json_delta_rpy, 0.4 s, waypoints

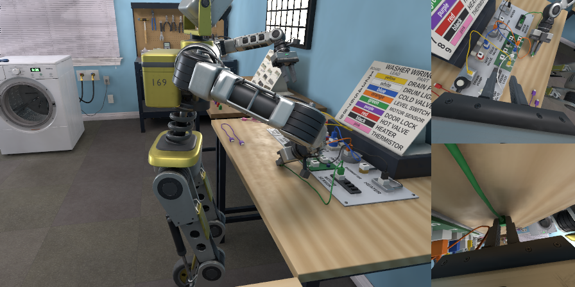R 346 29 17, -33 67 -67, -90 -44 0, 13. L 413 320 273, 25 -52 -81, -90 -43 0, 28. Base. Camera 133 -990 515, -3 92 -39, 100 3 0

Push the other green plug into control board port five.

{"right": {"position": {"x": 10.1, "y": -1.2, "z": 144.9}, "rotation": {"roll": -3.9, "pitch": -17.7, "yaw": 7.4}, "grip": 0.00}}
